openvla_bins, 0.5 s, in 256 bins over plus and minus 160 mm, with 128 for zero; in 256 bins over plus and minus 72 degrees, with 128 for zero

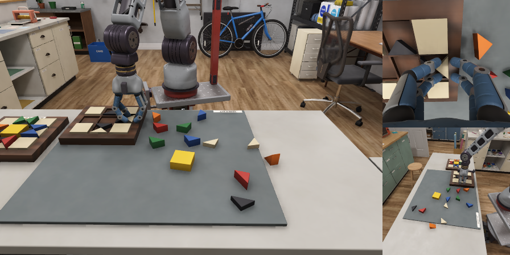R -200 -38 847, 0 86 51, 100 1 -1, 16, tips 18 -17 146, 18 16 146, -18 16 146, -18 -17 146. Camera 443, 0 -86 -50

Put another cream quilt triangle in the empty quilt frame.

145 120 114 128 136 133 37 128 127 128 128 129 128 128 129 128 128 128 128
